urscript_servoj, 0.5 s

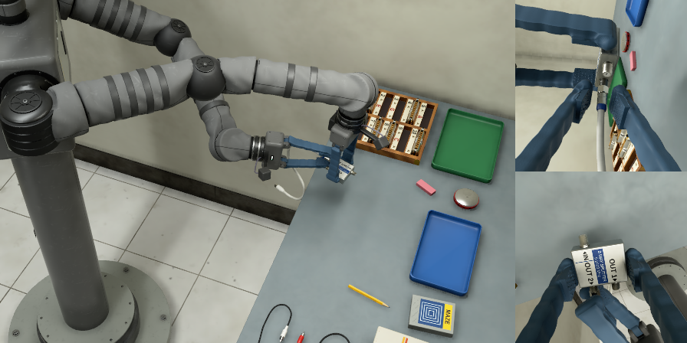R joints 90 -17 103 34 48 102 -3, 718 -221 926, -3 3 -100, -72 -70 0, 54. L joints 65 -4 -103 68 -4 -73 -145, 700 -179 919, 96 -27 -9, -7 9 -99, 21. Camera 243 -1366 2241, 15 66 -74, 98 -21 2
servoj([1.5732, -0.2981, 1.7954, 0.5983, 0.8448, 1.7888, -0.0493]) # right
rq_move(145) # right
servoj([1.1416, -0.0617, -1.7998, 1.1917, -0.0673, -1.2709, -2.5262]) # left
rq_move(213) # left

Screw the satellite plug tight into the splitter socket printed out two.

servoj([1.5739, -0.2981, 1.7956, 0.5983, 0.8447, 1.7905, -0.0500]) # right
rq_move(165) # right
servoj([1.1257, -0.0105, -1.6449, 1.2868, 0.1252, -1.2051, -2.4706]) # left
